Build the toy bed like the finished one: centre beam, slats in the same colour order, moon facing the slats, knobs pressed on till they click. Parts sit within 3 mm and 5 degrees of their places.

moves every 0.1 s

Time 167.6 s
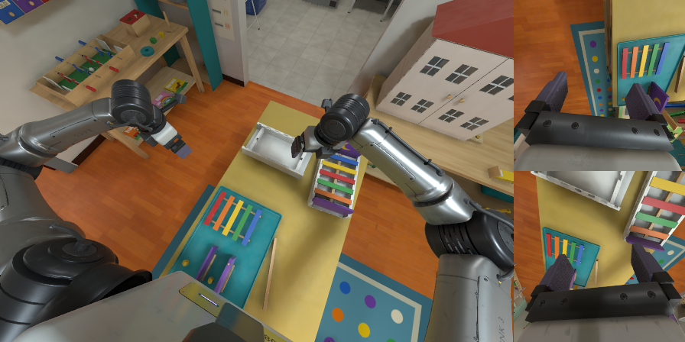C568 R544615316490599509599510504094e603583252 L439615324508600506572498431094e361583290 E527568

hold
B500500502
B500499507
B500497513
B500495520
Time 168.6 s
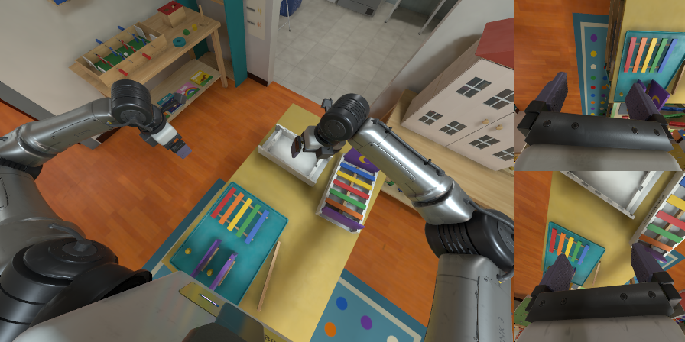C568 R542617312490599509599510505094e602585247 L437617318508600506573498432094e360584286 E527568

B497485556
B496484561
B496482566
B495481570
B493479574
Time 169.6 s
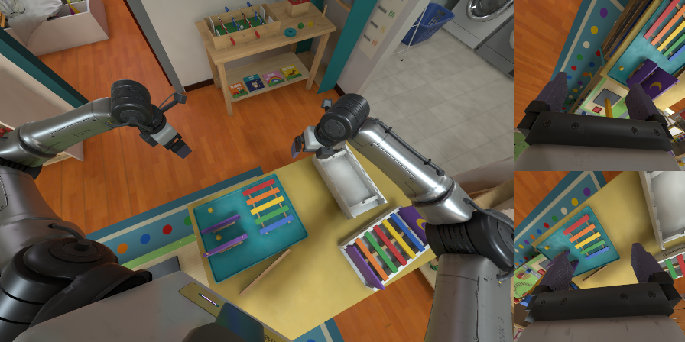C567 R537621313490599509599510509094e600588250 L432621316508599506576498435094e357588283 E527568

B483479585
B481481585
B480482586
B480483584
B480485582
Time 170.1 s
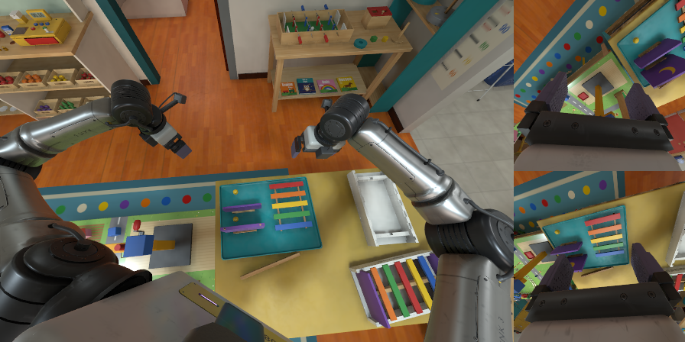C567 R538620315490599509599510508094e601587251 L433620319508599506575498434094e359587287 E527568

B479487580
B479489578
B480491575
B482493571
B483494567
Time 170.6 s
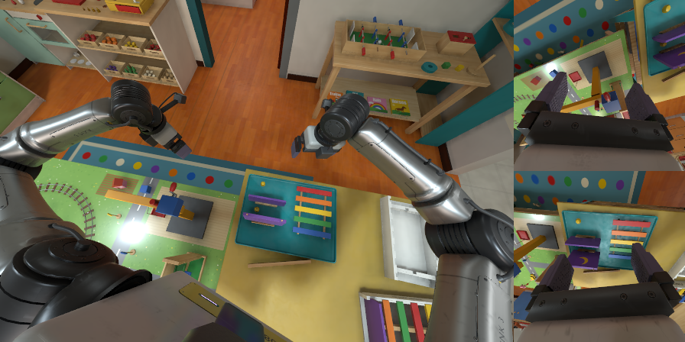C568 R539618312490599509599510506094e601586248 L434618318508599506574498432094e359585287 E527568

B484495563
B485497558
B486498553
B488498547
B490499541
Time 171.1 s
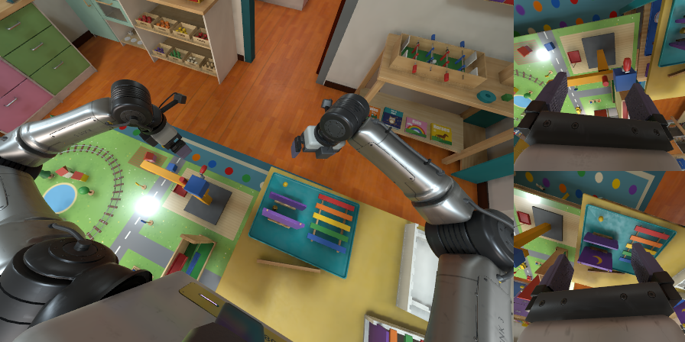C567 R541615316490599509599510507094e603583253 L436615320508599506575498433094e361582286 E527568

B492500535
B494500529
B495500523
B497500516
B498500509
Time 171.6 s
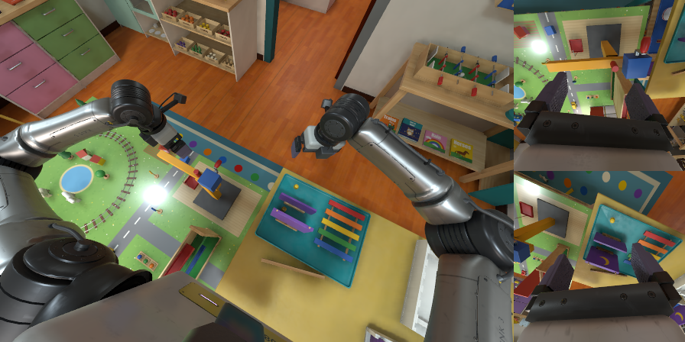C567 R542618313490599509599510504094e602585249 L438618320508600506572498431094e360585287 E527568

hold
hold
hold
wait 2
E496500
E480499
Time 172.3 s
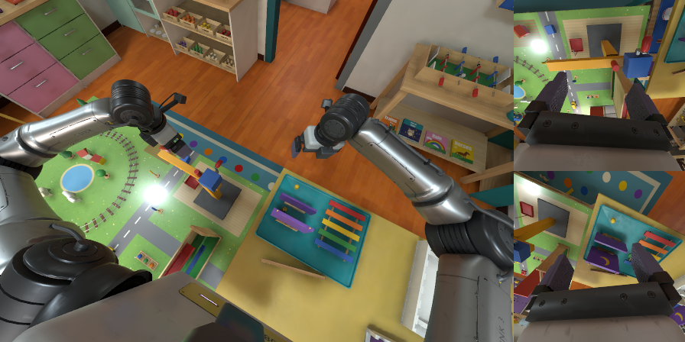C567 R543618313490599509599510504094e602585249 L438618321508600506572498431094e360585287 E527568

E453498
E421497
E391496
E367495
E350494
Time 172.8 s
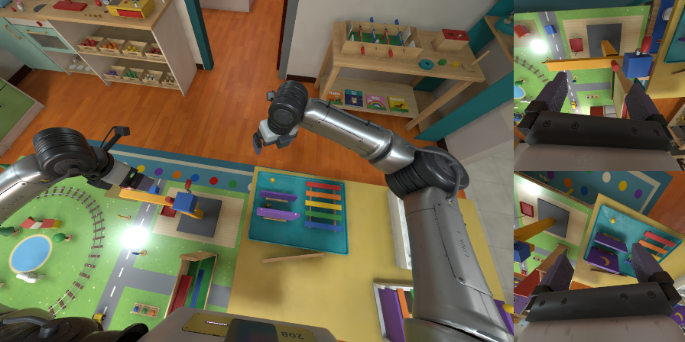C567 R511619324487599505592510537094e589586285 L410619296506600508592498460094e348586238 E503567

E342494
E344494
E354495
E373495
E401496
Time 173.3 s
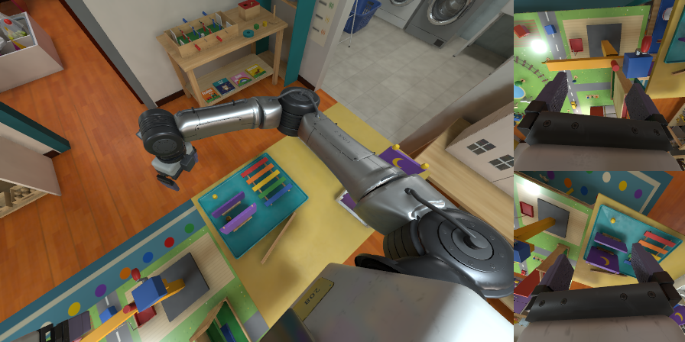C565 R445619304487599495536510593094e527587333 L397619211498600510592498539094e397586126 E456565

E434497
hold
hold
hold
hold
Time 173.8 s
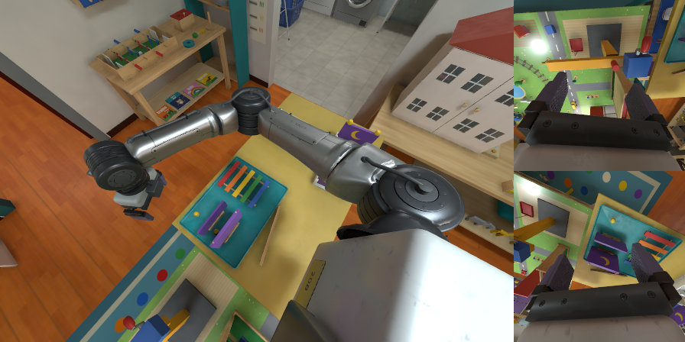C564 R427619286490599491507510599094e496586338 L408619183495600509576498564094e433586101 E443564

hold
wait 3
R498500501500501501500
R495500501500502504500
R492500502500504506500
R490500503500505509500
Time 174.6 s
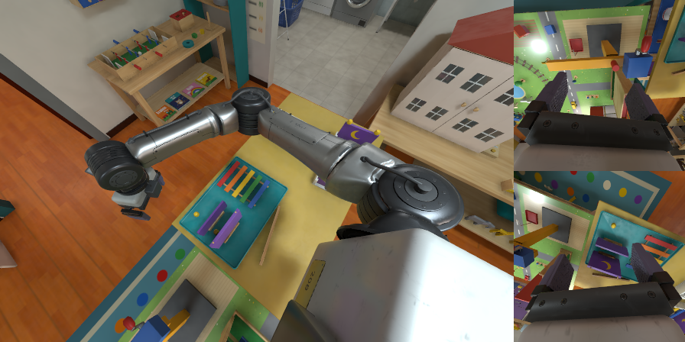C564 R424619286483598492510510599094e497587338 L408619182495600509576498565094e433586101 E443564

R486499504500506512500
R483498505500507514500e505501504
R481496506499508516500e506500505
R479493506498508519500e508502506
R478490506497507522500e509505506
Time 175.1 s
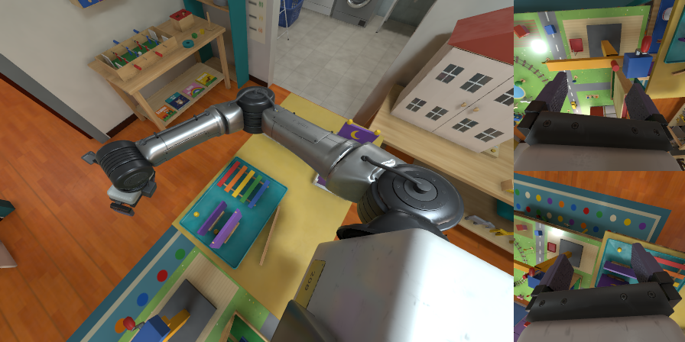C564 R414617289453588494520517597094e500588340 L408619182495600509576498565094e433586101 E443564

R478486505497506524500e510506506
R479481504496505526500e511504507
R480476502495504528500e511504507
R483473500494501529500e512505507
R488469496494498529500e513506507
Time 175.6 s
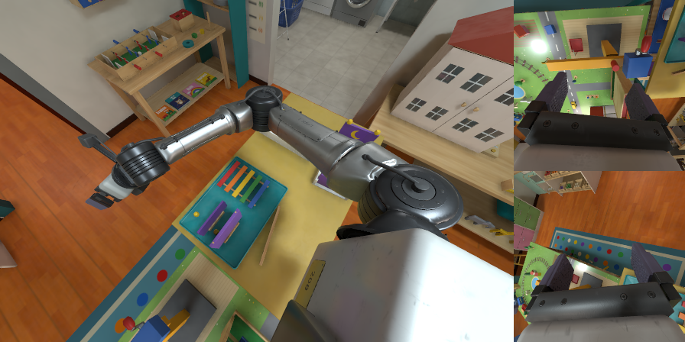C564 R404604290416554492513534593094e505590344 L408619182495600509576498565094e433586101 E443564

R494466492494495529500e514505508
R501464488494491529500e515505508
R509464483494487528500e516505508
R517466478495483526500e515504507
R525471473497480524500e516506507
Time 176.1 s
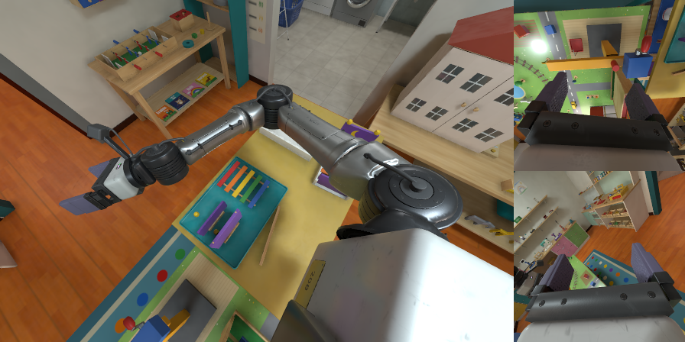C564 R408586281406506467472541587094e513593348 L408619182495600509576498565094e433586101 E443564

R532477469499477521500e516506507
R540484467502474518500e517505507
R545493467505472515500e517506506
R550503468509471511500
R552514470512472507500e517504506
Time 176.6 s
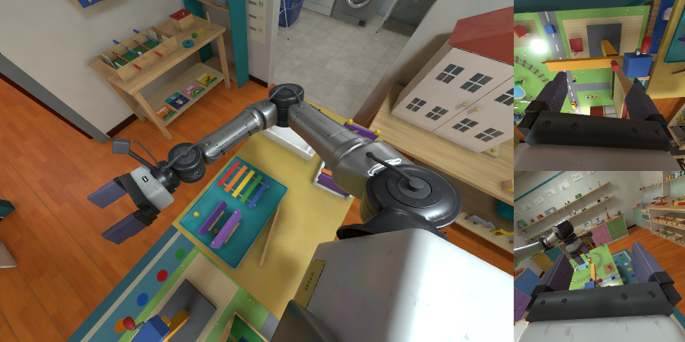C564 R431581264434488426425520563094e522595352 L408619182495600509576498565094e433586101 E443564

R554522474515473503500e517504505
R553530480518475500500e517504505
R550537487521478498500e516504504
R547542493523480496500e515503504
R544544500525483494500e515501504
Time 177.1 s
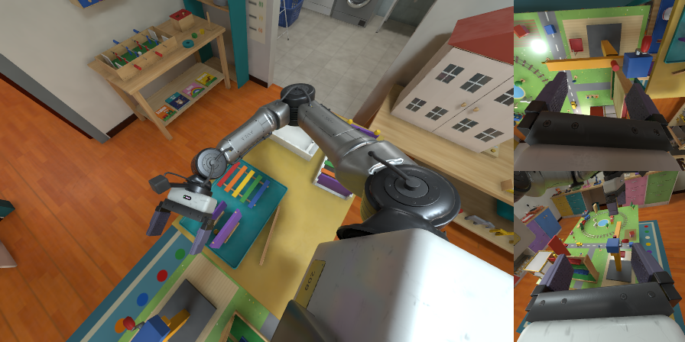C564 R458600256470521407405506532094e531597354 L408619182495600509576498565094e433586101 E443564

R538544508526487493500e514500504
R533544514526491493500e514500504
R529542519527494493500e513500503
R525537522526497493500e512500503
R520533525525500494500e511500502
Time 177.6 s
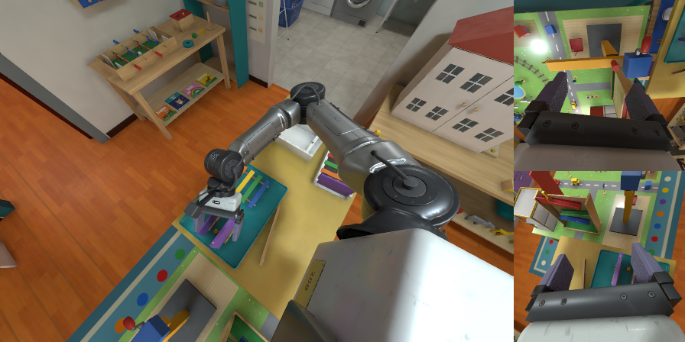C564 R475622265487565426403506523094e539597356 L408619182495600509576498565094e433586101 E443564

R517529526523501494500e510500502
R514524526522502495500e508499502
R512520525520503497500e508500501
R509516523517504498500e508500501
R507512521514505498500e507500501
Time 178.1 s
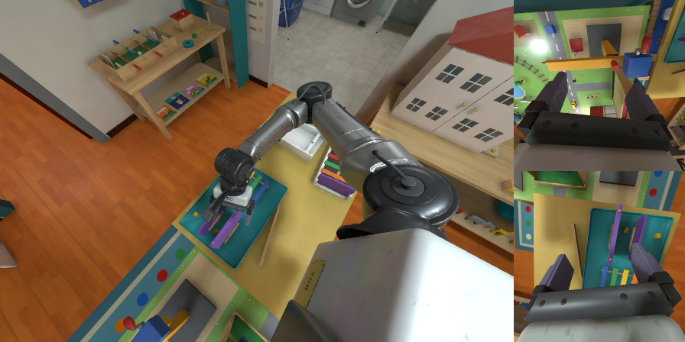C564 R481634279488588455405503530094e544597357 L408619182495600509576498565094e433586101 E443564

R506509518512504498500e505500501
R504506514510503499500e503500501
R503504510507502499500
R502503506504502500500
R501501503502501500500
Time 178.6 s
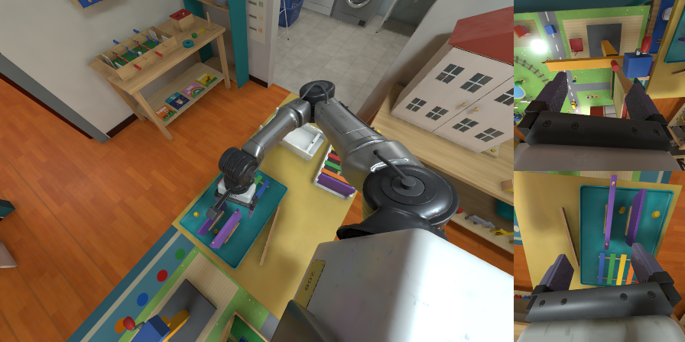C564 R483636285487594468407500536094e546597358 L408619182495600509576498565094e433586101 E443564

hold
hold
R502503499
R504505500500500500494
R508510500
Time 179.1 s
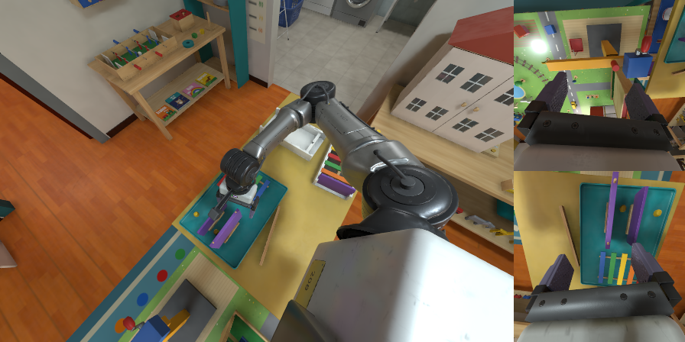C564 R484638285488594468407500536094e547597357 L408619182495600509576498565094e433586101 E443564

R512514500500500500460
R515518500500500500460
R517520500500500500460
R518521500500500500460
R517521500500500500460
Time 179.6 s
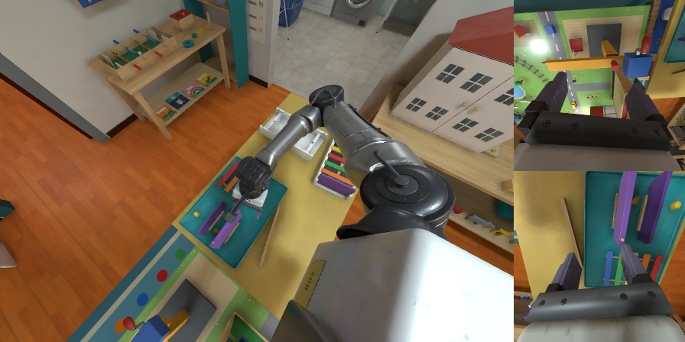C564 R493648285488594468407500536061e556601357 L408619182495600509576498565094e433586101 E443564

R517521501
R517522501
R518521501
R518521500
R518521500
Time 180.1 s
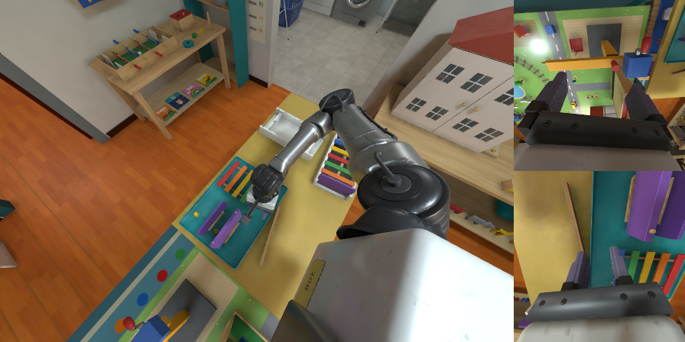C564 R502660285488594468406500535035e566603355 L408619182495600509576498565094e433586101 E443564

R517521500
R517521500
R517522500
R518521500
R518521501
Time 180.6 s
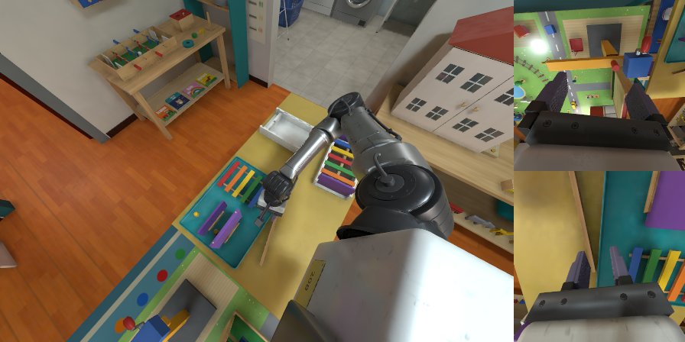C564 R512671285488594468406500535035e574605353 L408619182495600509576498565094e433586101 E443564

R517521501
R517521501
R515518500
R513515500
R509511500
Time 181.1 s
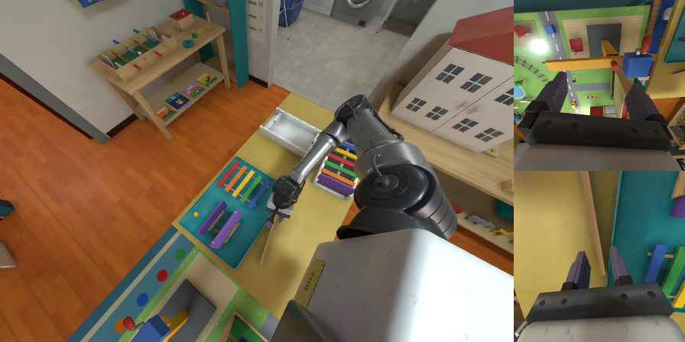C564 R520681285488594468406500535035e580606351 L408619182495600509576498565094e433586101 E443564

R505507500e500499500
hold
R500500501
hold
hold
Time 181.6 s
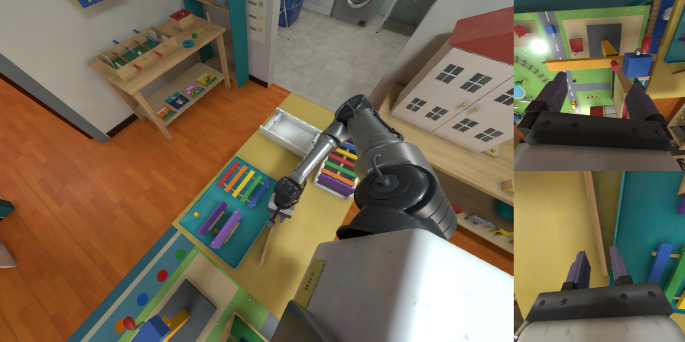C564 R521682285488594468407500535035e581606351 L408619182495600509576498565094e433586101 E443564

hold
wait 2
R498503495
R496506490
R493510482
R491514476
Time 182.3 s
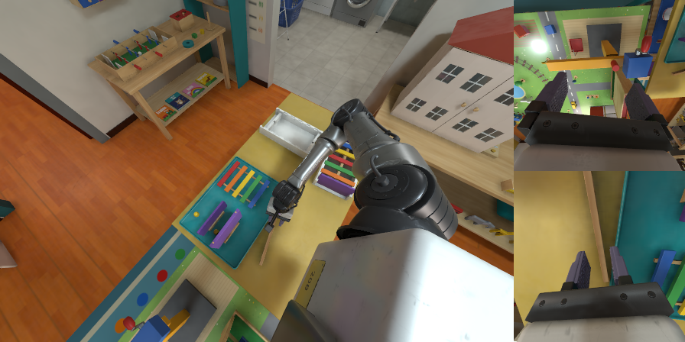C564 R519685281488594468407500535035e578610350 L408619182495600509576498565094e433586101 E443564

R490518472
R491520473
R493518479
R495515486
R497511492
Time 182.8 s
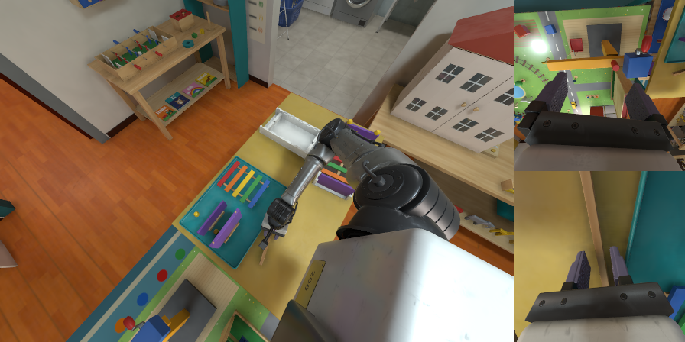C564 R515694269488594468407500536035e570624343 L408619182495600509576498565094e433586101 E443564

R498506496
hold
R500500500
R500500500500500500465
hold
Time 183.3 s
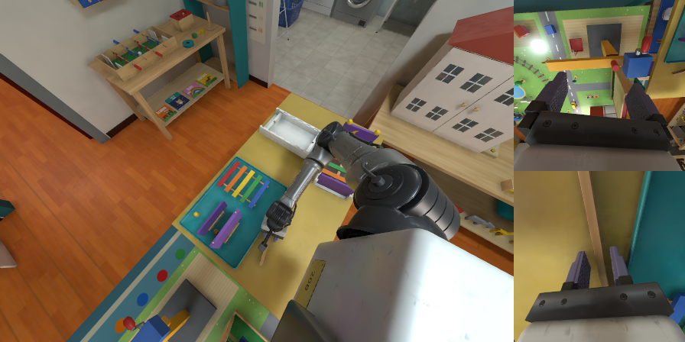C564 R514696268488594468407500535034e569625342 L408619182495600509576498565094e433586101 E443564

hold
hold
hold
hold
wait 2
R501496502500501500500
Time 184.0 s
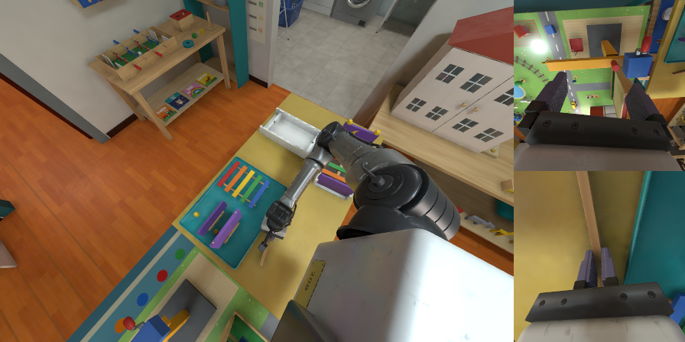C564 R514696268488594468407500536011e569625342 L408619182495600509576498565094e433586101 E443564

R501490504500502500500
R503484511500504501500
R504481519501507501500
R506481529501511501500e521473514
R508484536501514501500e526468514
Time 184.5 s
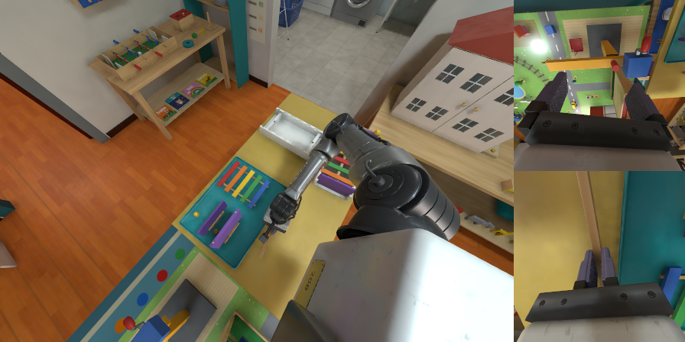C564 R516688276484594470411499545011e576617346 L408619182495600509576498565094e433586101 E443564

R509489543501517502500e530466511
R510494545502518502500e530466509
R510495546502518502500
R510495547502519502500
R511495547502519501500
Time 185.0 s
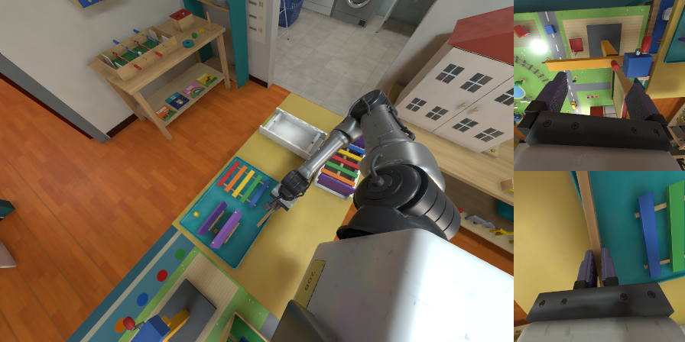C564 R521683300472594481431494572011e591599351 L408619182495599509576498565094e433586101 E443564

R511495547502518501500
R511495547502518501500
R511495548503519501500
R511495547503518501500
R511495547503518501500
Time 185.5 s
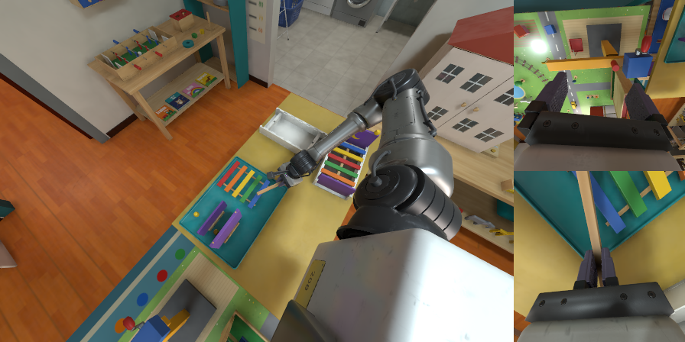C564 R527681326466594496459490591011e600584351 L408619182495600509576498565094e433586101 E443564

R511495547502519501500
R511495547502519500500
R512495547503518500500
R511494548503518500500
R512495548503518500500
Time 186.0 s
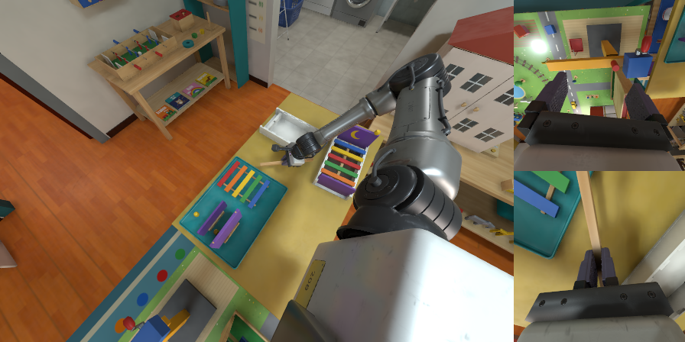C564 R534678351467594511493486599011e604574350 L408619182495600509576498565094e433586101 E443564

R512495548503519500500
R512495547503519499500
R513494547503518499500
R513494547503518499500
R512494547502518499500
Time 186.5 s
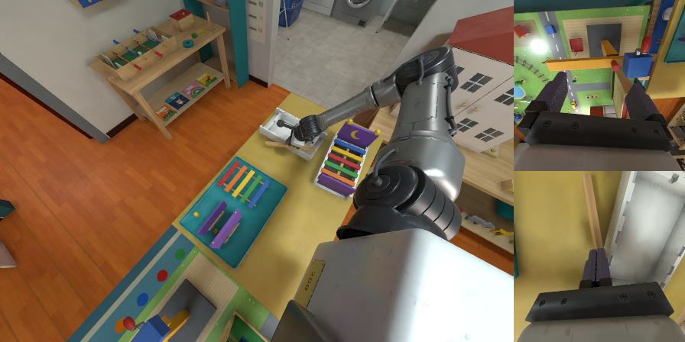C564 R541675377474593526527481594000e605571350 L408619182495600509576498565094e433586101 E443564

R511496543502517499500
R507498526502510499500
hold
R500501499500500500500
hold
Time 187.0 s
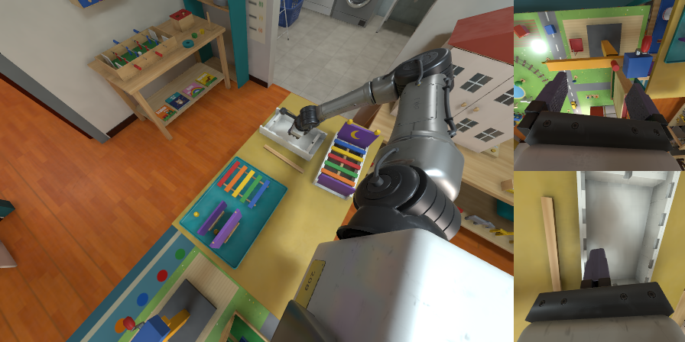C564 R544674388480593532541479589000e604572350 L408619182495600509576498565094e433586101 E443564

R500500500
hold
R500500498500500500540
R499501495499501501540
R497502489497503502540
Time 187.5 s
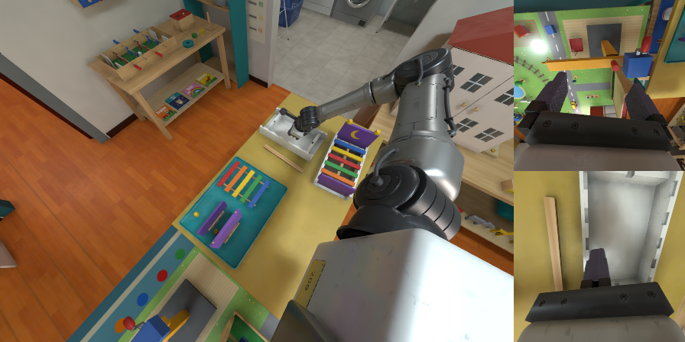C564 R543674387479593531542480588000e604572350 L408619182495600509576498565094e433586101 E443564

R495503480495506503540
R493504471494508504540
R491506466494509505536
R490507465493509505500
R491509468494509505500
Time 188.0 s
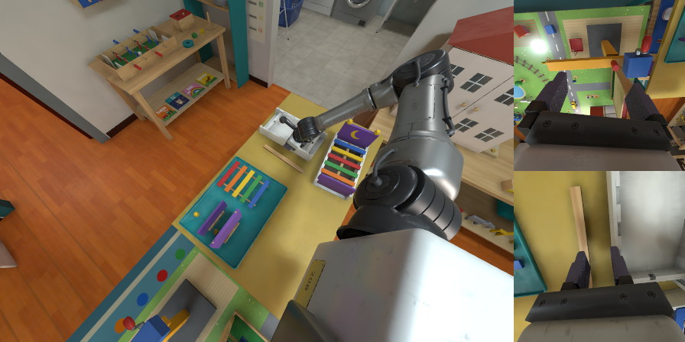C564 R539677371476594524556494582040e604573350 L408619182495600509576498565094e433586101 E443564

R492511474495508504500
R494512480496505503500
R495510486497503502500
R497508493499502501500
R499505497
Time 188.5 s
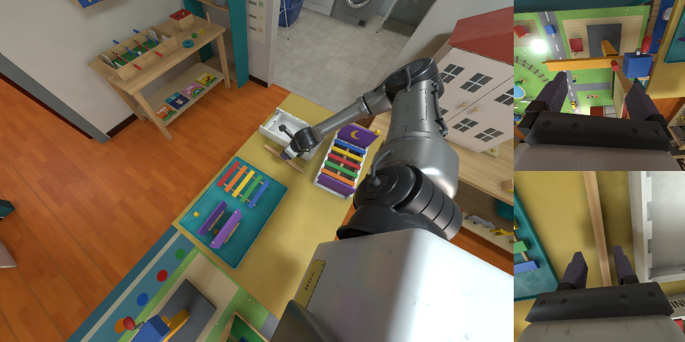C564 R536682363473594521563500578044e603578350 L408619182495600509576498565094e433586101 E443564

hold
hold
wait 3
R499503501
R498508502
R497514503
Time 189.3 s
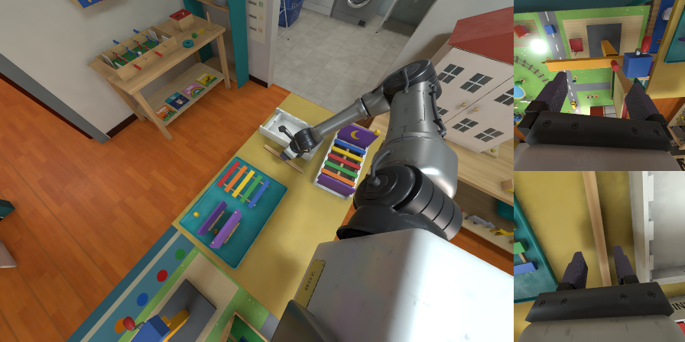C564 R536684363474594521563500578044e602579351 L408619182495600509576498565094e433586101 E443564

R496518504
R496520504500501500500
R496520504
R496516503
R498512502
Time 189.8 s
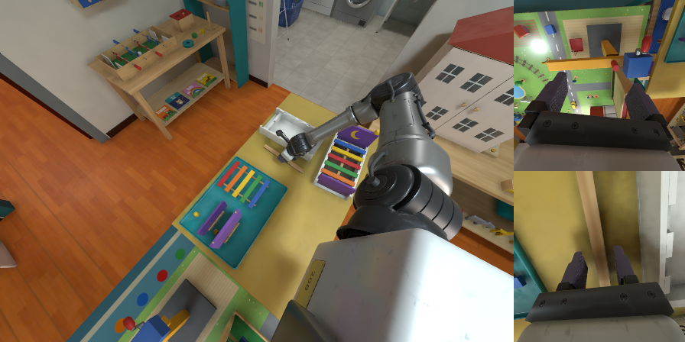C564 R534694365474594521564500577044e599588351 L408619182495600509576498565094e433586101 E443564

R499508501
R500505501
R499503500
hold
R500500500
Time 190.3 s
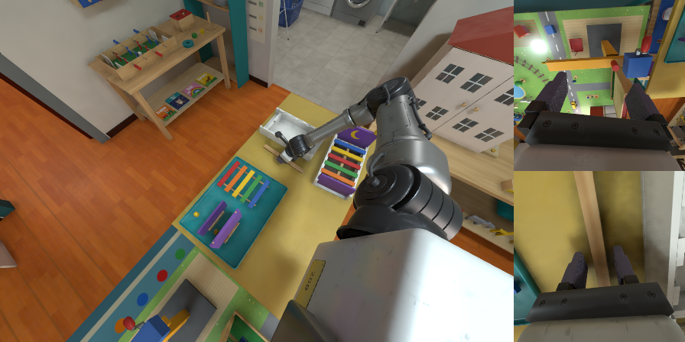C564 R533697365474594522563500577044e598590351 L408619182495600509576498565094e433586101 E443564

R501499500500500500460
R500500500500500501460
R500500500500500501460
R500500500500500500462
hold
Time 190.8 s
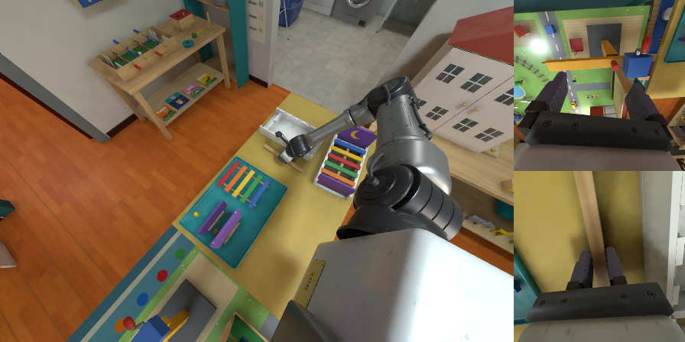C564 R534696365473594522563500577021e598590351 L408619182495600509576498565094e433586101 E443564

hold
hold
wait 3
R500490500
R500479500
R500466503500498500500
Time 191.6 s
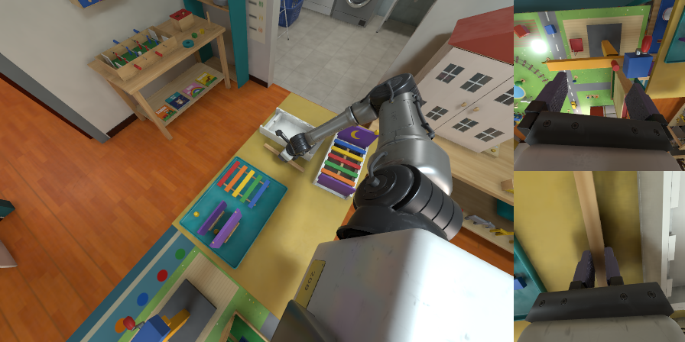C564 R533692365473594522564500577020e599587351 L408619182495600509576498565094e433586101 E443564

R501457507500496500500
R501454512500493500500
R501458517500489500500
R500463522500486500500
R500469524500485500500
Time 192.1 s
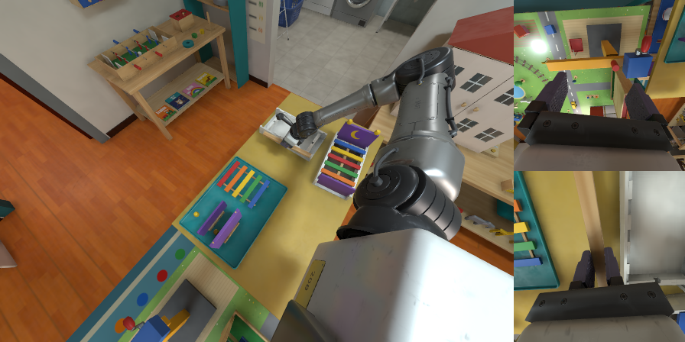C564 R534670373470594517550500586020e605570350 L408619182495600509576498565094e433586101 E443564

R501478520500488500500
R501486514500491500500
R500493507
hold
hold
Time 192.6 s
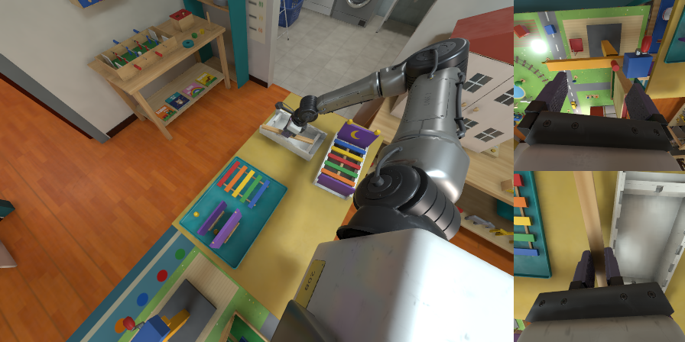C564 R534663379468594513538500592020e606566349 L408619182495600509576498565094e433586101 E443564

R501500500
hold
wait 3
Re497497502 Le500500500
hold
Re496496502 Le500500500
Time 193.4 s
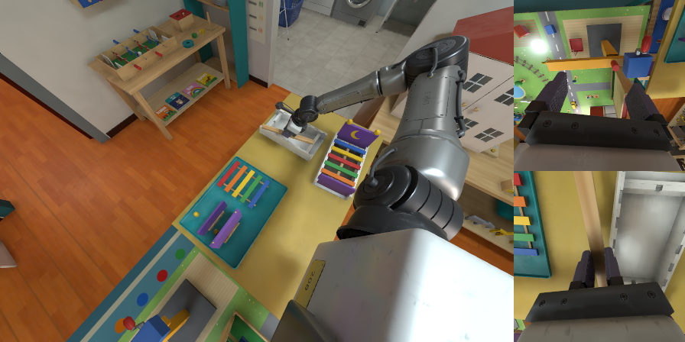C564 R535663379469594513538500592020e606565350 L408619182495600509576498565094e433586101 E443564

hold
Re496495502 Le500500500
hold
Re494495503
hold
